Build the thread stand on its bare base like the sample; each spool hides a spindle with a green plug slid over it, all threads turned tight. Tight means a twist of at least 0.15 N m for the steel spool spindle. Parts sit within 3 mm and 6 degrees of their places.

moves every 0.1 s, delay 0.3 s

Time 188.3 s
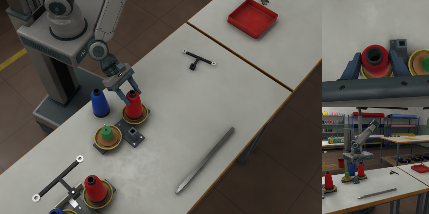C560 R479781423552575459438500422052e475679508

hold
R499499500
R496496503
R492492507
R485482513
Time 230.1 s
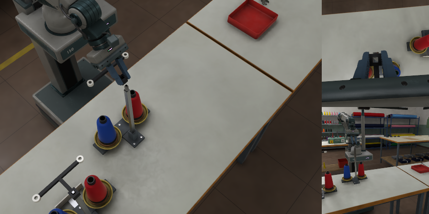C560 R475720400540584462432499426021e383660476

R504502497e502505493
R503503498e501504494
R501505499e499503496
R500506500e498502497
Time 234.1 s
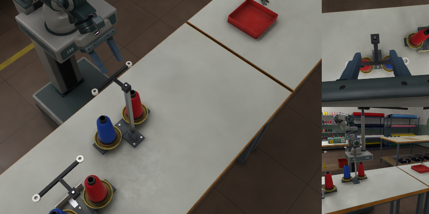C560 R465711410541582460432498426059e368663478

R494492506
hold
hold
R500500500
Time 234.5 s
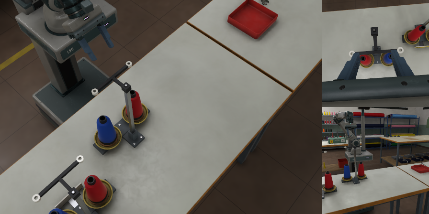C560 R460703415541582460432498426059e361663483

hold
hold
hold
hold
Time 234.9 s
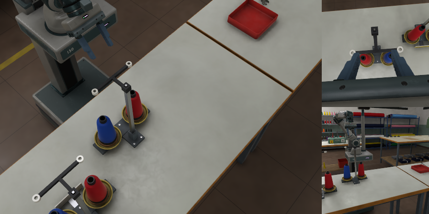C560 R459703415541582461432498426059e361663484

hold
hold
hold
hold
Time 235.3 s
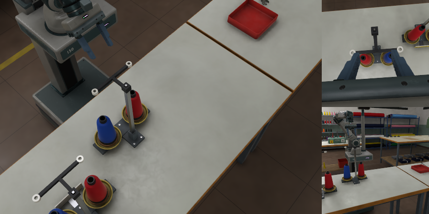C560 R459703415541582461432498426059e360663484

done
